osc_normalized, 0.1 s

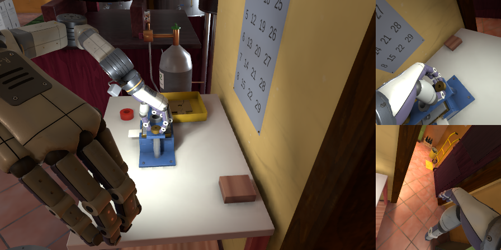R 623 -35 399, 0 0 -100, 100 0 0, 96, tips 15 -12 123, 21 106 124, 4 106 125, -13 107 122, -28 104 102. L 445 436 126, -1 0 -100, -94 -33 1, 23, tips 16 -28 124, 24 -66 125, 6 -65 125, -10 -41 57, -22 -41 52. Base. Camera 785 -161 598, -30 77 -56, 92 38 3

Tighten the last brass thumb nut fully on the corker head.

[0.000, 0.000, 0.000, 0.000, 0.000, 0.000, -1.00, 0.000, 0.000, 0.000, 0.000, 0.000, 0.000, 0.000, 0.000, 0.000, 0.000, 0.000, 0.000, 0.000, 0.000, 0.000, -0.002, 0.003, -0.006, 0.009, 0.002, -0.251, 0.84, 0.000, 0.000, 0.000, 0.000, 0.000, 0.000, 0.000, 0.000, 0.000, 0.000, 0.000, 0.000, -0.003, -0.008, -0.007, 0.000, 0.000, 0.000]
